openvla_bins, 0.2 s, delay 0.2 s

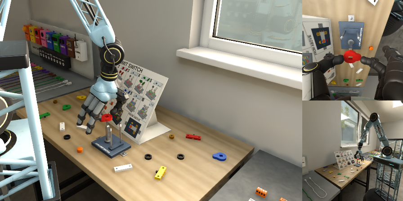R -177 64 1024, -16 83 53, -70 28 -65, 44, tips 0 -36 158, 30 95 176, 0 31 160, -30 95 177. Camera 636, 3 -90 -43

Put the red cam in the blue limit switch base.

128 132 130 128 128 128 48 128 128 128 128 128 128 128 128 128 128 128 128
